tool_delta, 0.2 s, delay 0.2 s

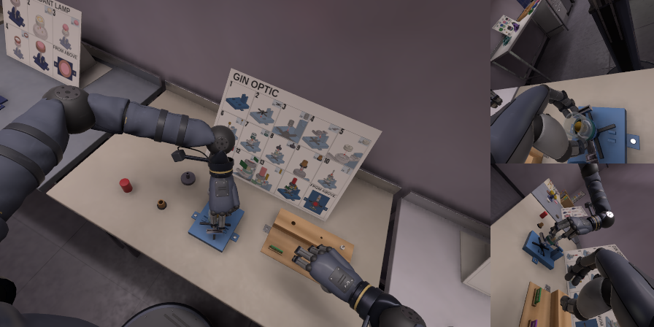R 219 615 145, -15 87 46, -74 -41 53, 24, tips 15 27 124, 24 66 126, 6 66 126, -10 40 66, -21 39 60. L -3 661 282, 0 100 0, -16 0 99, 42, tips 15 -17 124, 24 -74 125, 6 -74 125, -10 -43 55, -22 -42 51. Camera 1647, 10 82 57, 99 -12 0

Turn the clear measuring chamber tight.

R500501500500500500499t500500500i500499500m499500500r500500500l500500499 L501501500500501417506t500502500i500496500m500496500r500503507l500502506
